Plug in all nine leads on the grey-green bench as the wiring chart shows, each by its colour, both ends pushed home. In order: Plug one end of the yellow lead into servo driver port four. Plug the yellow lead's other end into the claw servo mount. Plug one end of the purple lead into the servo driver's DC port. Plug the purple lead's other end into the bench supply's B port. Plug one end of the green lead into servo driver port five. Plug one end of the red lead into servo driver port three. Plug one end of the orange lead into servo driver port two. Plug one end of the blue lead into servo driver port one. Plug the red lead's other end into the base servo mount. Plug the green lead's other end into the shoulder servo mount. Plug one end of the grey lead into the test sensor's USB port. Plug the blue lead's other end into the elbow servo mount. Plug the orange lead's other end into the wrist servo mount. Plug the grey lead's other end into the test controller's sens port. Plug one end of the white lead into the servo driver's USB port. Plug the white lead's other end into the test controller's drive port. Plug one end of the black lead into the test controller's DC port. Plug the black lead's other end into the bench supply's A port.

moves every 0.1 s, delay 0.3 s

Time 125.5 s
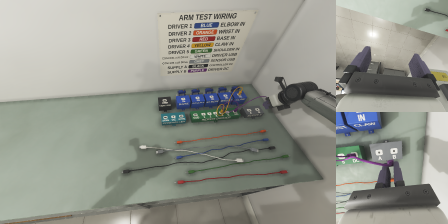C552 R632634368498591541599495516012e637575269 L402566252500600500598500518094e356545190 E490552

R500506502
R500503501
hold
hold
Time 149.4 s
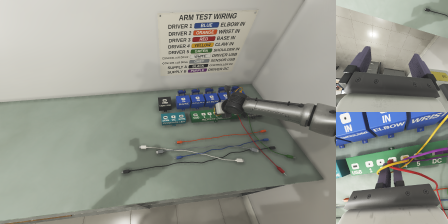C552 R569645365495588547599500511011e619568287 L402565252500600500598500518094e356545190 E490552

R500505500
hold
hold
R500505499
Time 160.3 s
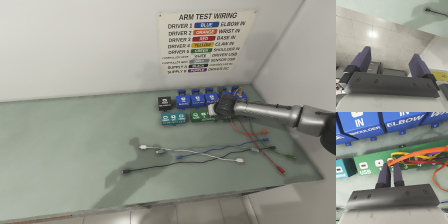C552 R560646364495588547599500511011e615572290 L402565252500600500598500518094e356545190 E490552

R500506499
R500508498
R500509498
R500509498
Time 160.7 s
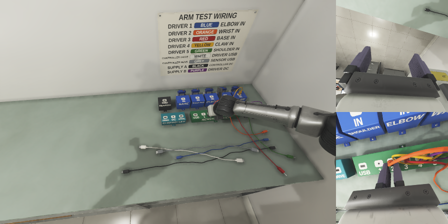C552 R560647364495588547599500511011e615573290 L402565252500600500598500518094e356545190 E490552

R500510498
R500511498
R500511498498500500500
hold
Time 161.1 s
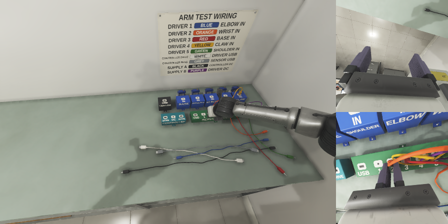C552 R560649364495588548599500511011e615574290 L402565253500600500598500518094e356545190 E490552

hold
R500504498
R500501498498500500511
R500500498
hold
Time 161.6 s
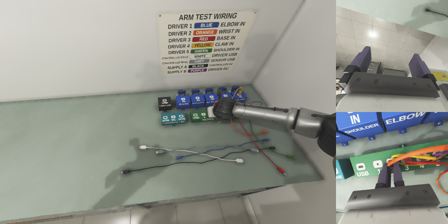C552 R560650364495588548599500511011e615574290 L402565253500600500598500518094e356545190 E490552

hold
hold
hold
R500499499
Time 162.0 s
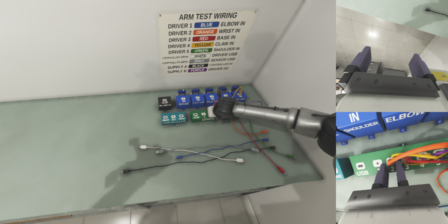C552 R560650364495588546599500511022e615574290 L402565252500600500598500518094e356545190 E490552

R500494496
R500486492e505490497
R499477483496503503500
R497473476491507506500
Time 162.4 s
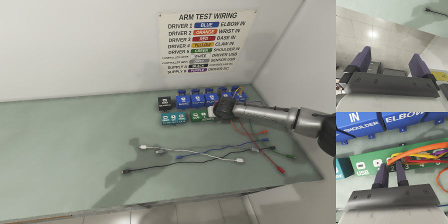C552 R560649364495589546599500511022e615574290 L402565252500600500598500518094e356545190 E490552

R493479471485512511500
R489487469480516514500
R485493469477519516500
R484497469476519517500
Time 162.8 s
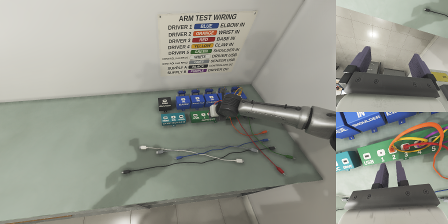C552 R559641356493592540600506504022e619570287 L402566252500600500598500518094e356546190 E490552

R483500469476519517500e504505498
R482502470476519517500e504505497
R481502471476519517500
R481503471476519517500
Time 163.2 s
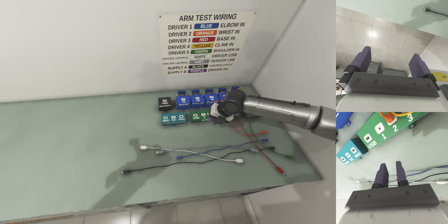C552 R553638343478597513593525474022e622570285 L402566252500600500598500518094e356545190 E490552

R481504472476519517500
R481504472476519517500
R481504473476519517500
R481504474477519517500
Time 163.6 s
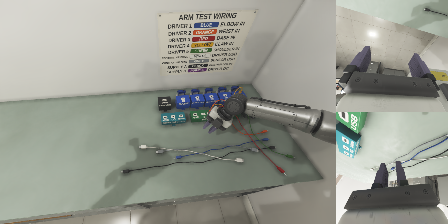C552 R546638331456589491575530441022e623573283 L402565252500600500598500518094e356545190 E490552

R480505475477519517500
R481506477477519517500
R481508478479517515500
R480511479483514513500
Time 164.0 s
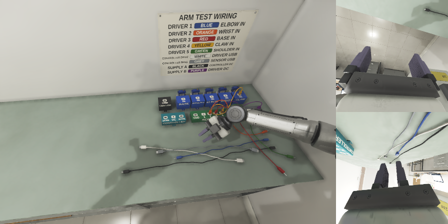C552 R538640321432571479548521415022e627580280 L402565252500600500598500518094e356545190 E490552

R480515482489509509500e498515498
R482519486494505504500e494513502
R486516492e493510504
R491512496e494509503
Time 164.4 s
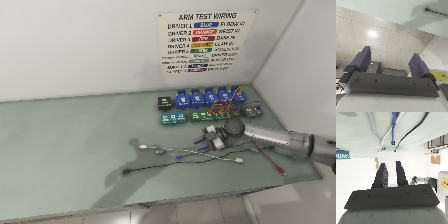C552 R530644312416549479525502403022e629588276 L402565252500600500598500518094e356545190 E490552

R497506499e497504502
R499503500e499500501
hold
R500500500500500501500
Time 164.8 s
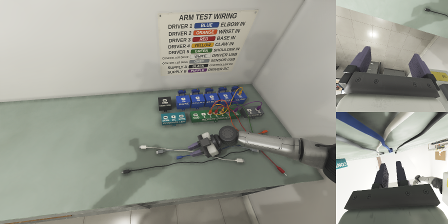C552 R524650308414547480522499403022e626593277 L402565252500600500598500518094e356545190 E490552

hold
R500500500500500500500
R500500500
hold
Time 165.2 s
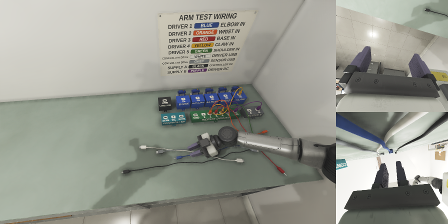C552 R524650308414547480522500403022e626593277 L402565252500600500598500518094e356545190 E490552

R499500500
R495500499
R488501497
R480504495
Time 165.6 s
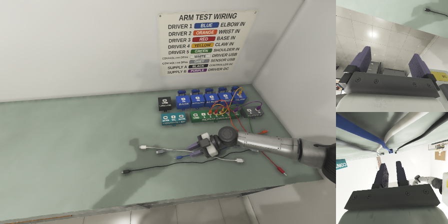C552 R524650308414547480523500403022e626593277 L402565252500600500598500518094e356545190 E490552

R475508494
R477511495
R483513496
R491511498
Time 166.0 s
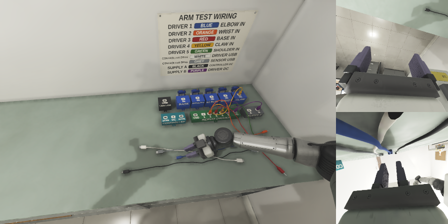C552 R519651307414547480523500403022e623594279 L402565252500600500598500518094e356545190 E490552

R496508499
R499504500
R500502500
hold
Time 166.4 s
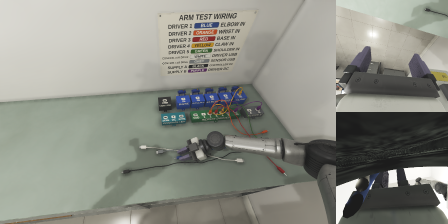C552 R512656306414547480523500403022e618598282 L402565252500600500598500518094e356545190 E490552

R500500500500500500478
hold
hold
hold
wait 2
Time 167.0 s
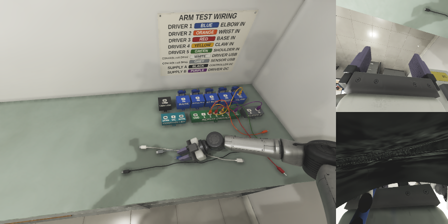C552 R512657306414547480523500403022e618599282 L402565252500600500598500518094e356545190 E490552

hold
hold
R500493500
R501483501
R504470505504497497500
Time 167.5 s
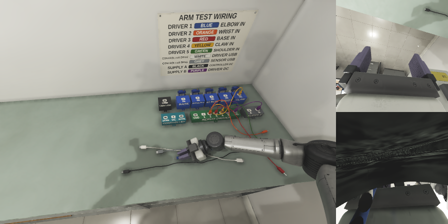C552 R512657306414547480523500403011e618599282 L402565252500600500598500518094e356545190 E490552

R508463510508494494500e505462508
R513466516514488490500
R517475520519483486500
R519483524523481483500
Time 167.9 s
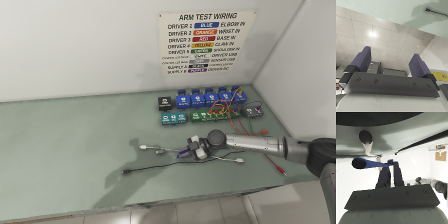C552 R513650306415548480524501403011e619594283 L402565252500600500598500518094e356545190 E490552

R520487526524481483500
R522490527524481483500
R523492528523481482500
R523493529523481482500e490475507
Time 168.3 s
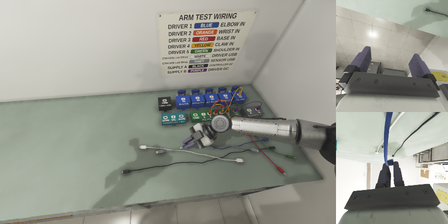C552 R519639314430568478545519413011e618578287 L402565252500600500598500518094e356545190 E490552

R522493531524480483500e490476506
R522494531524480483500
R523495531524481483500
R522494531524482483500
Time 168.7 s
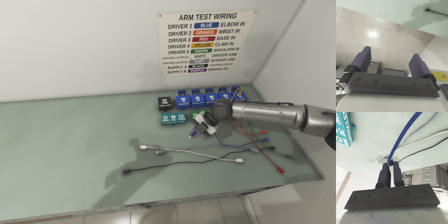C552 R528636325453588489572530438011e615568290 L402566252500600500598500518094e356545190 E490552

R522496532523481483500
R521496532523481483500
R521498533523481483500e496490501
R520501533521483485500e497494501
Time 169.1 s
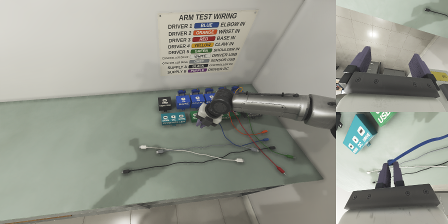C552 R538633338476596511592526471011e613561291 L402565252500600500598500518094e356545190 E490552

R519505533518486487500e497500502
R515512530512491492500e495506504
R510517524e493512506
R504517515e496514504
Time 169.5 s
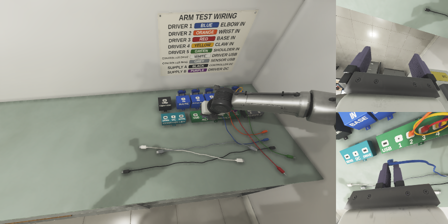C552 R546632352492592537600508502011e611557291 L402565252500600500598500518094e356545190 E490552

R501513507e498514503
R500508503501500500500e500510501
Re501507500
R500501500500500500500
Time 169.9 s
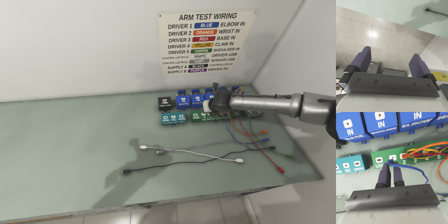C552 R551638362495589546599500511011e609561293 L402565252500600500598500518094e356545190 E490552

R500500500
hold
hold
R500504500
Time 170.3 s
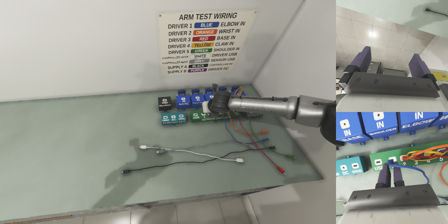C552 R551640363495588547599500511011e609564293 L402565252500600500598500518094e356545190 E490552

R500509500
R500512499
R500512499
R500510500
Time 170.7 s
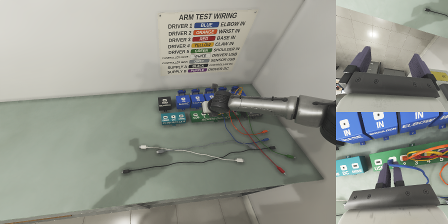C552 R551640363495588547599500511011e609564293 L402565252500600500598500518094e356545190 E490552

R500508500
R500508500
R500508500
R500505500
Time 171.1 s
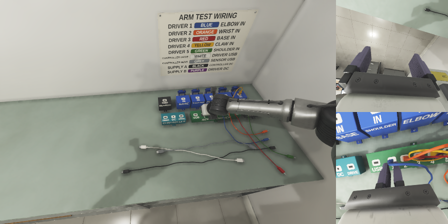C552 R551645363495588547599500511011e608567294 L402565252500600500598500518094e356545190 E490552

hold
hold
R500505499
R500508498
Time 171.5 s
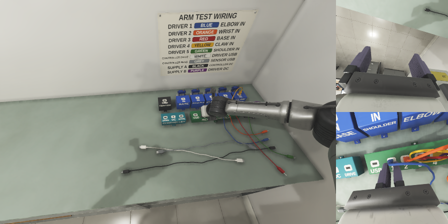C552 R551647363495588547599500511011e608568294 L402565252500600500598500518094e356545190 E490552

R500509498
R500508498
R500510498
R500511498
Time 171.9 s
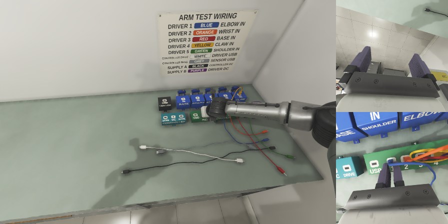C552 R551648363495588547599500511011e608569294 L402565252500600500598500518094e356545190 E490552

hold
hold
hold
R500503497
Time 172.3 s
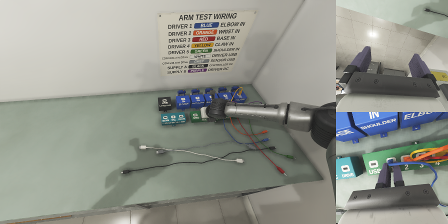C552 R551650363495588548599500511011e608570294 L402565253500600500598500518094e356545190 E490552

R500500497499500500511
hold
hold
hold
hold
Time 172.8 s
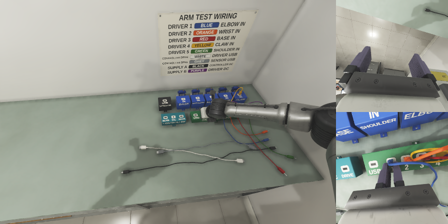C552 R551650363495588548599500511011e608570294 L402565253500600500598500518094e356545190 E490552

hold
R500498500
R501493497
R502486492
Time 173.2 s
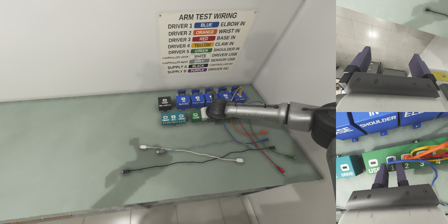C552 R551650362495588547599500511022e608570294 L402565252500600500598500518094e356545190 E490552

R508477483498499499500e514483491
R515471475495499498500
R528475468485497495500
R539484462475495492500
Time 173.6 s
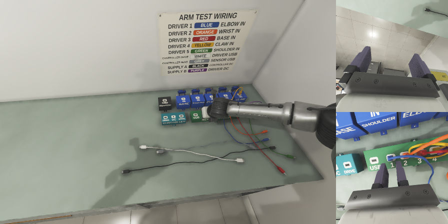C552 R552646360495588547599500511022e610568293 L402565252500600500598500518094e356545190 E490552

R544491461469493490500
R545495462467493490500
R544497463467493490500e510504492
R545498464467493490500
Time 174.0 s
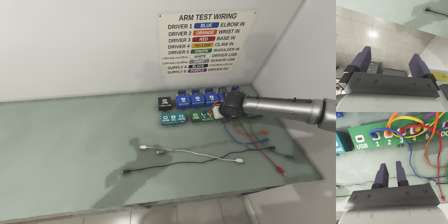C552 R564637347501597524599495516022e619561286 L402566252500600500598500518094e356545190 E490552

R546500464467493489500
R547500465467493489500
R547500465466493489500
R547500466466493489500
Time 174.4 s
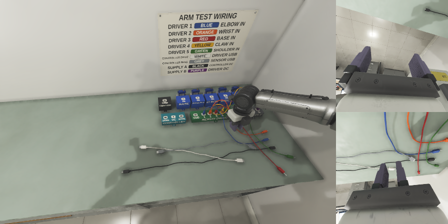C552 R582636332514597480595492530022e624561282 L402565252500600500598500518094e356545190 E490552

R546501467467493489500e497506503
R545502467468493489500
R543505468474494491500
R541509470480496493500
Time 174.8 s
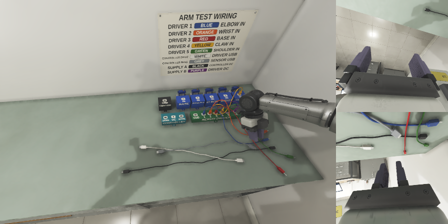C552 R602636318532575442590494542022e625563282 L402565252500600500598500518094e356545190 E490552

R533514474489498496500
R523516480
R513515487
R507511492
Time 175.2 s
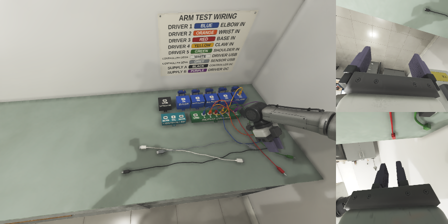C552 R619638305544548424587500549022e626567281 L402566252500600500598500518094e356545190 E490552

R502506497
R500503499
R500501500
hold
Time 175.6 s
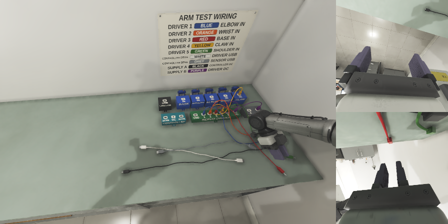C552 R624644300544547423587500550022e629570278 L402566252500600500598500518094e356545190 E490552

hold
R504500494
R508503487500499500500e508498492
R513510479499498500500e512501487
R514518477499498500500e513511484
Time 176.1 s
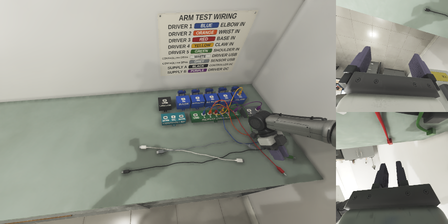C552 R624644300544547424587500550022e630570278 L402566252500600500598500518094e356545190 E490552

R510525483
R504525493500499500500
R500520500
R499513502
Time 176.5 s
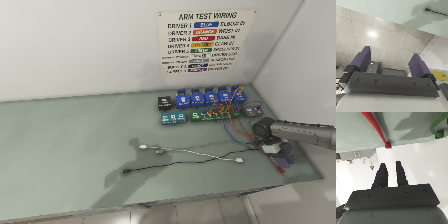C552 R629650291546546424586500552022e634573272 L402565252500600500598500518094e356545191 E490552

R500506501
R500503500
hold
hold
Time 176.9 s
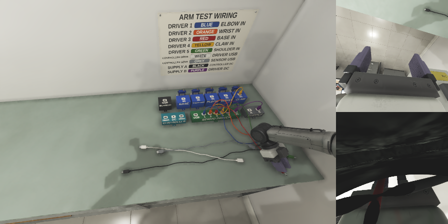C552 R629656291546546425585500552022e633576274 L402565252500600500598500518094e356545190 E490552

R500500500500500500478
hold
hold
hold
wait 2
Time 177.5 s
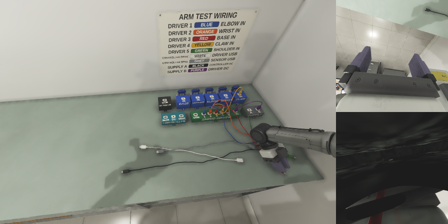C552 R629656291546547425585500552022e632576274 L402565252500600500598500518094e356545190 E490552

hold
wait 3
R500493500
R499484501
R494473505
